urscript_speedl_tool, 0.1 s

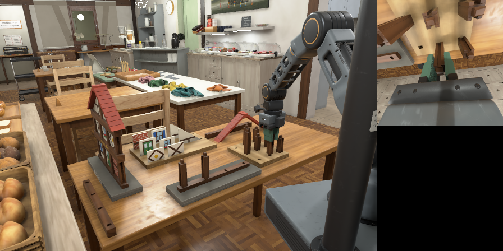R 319 418 1009, 0 100 1, 84 0 53, 20. Base. Camera 521, -1 33 94, 100 4 0

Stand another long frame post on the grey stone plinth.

speedl(in_tool([-0.002, -0.055, -0.147, 0.00, 0.01, -0.35]), a=5)
rq_move(255)
set_base([0.000, 0.000, 0.00])
